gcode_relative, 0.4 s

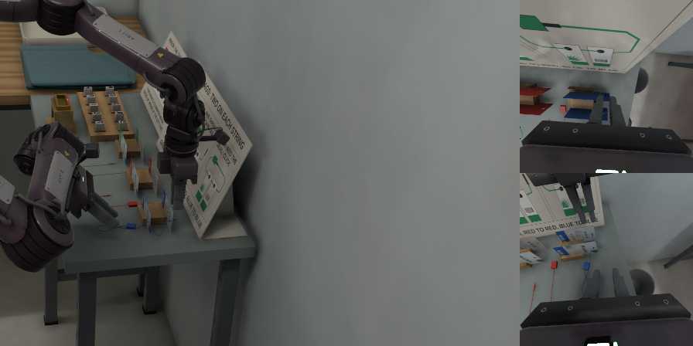R 458 45 59, 70 -7 -71, -10 -100 0, 22. L 598 65 77, 0 -1 -100, 1 -100 1, 11. Base. Camera 195 -1424 1050, 31 81 -50, 95 -29 12

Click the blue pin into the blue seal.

T1 G91 G1 X7.2 Y53.1 Z-7.6 A-0.2 B0.1 C-8.9 S21.8
T2 G91 G1 X5.1 Y0.7 Z-36.9
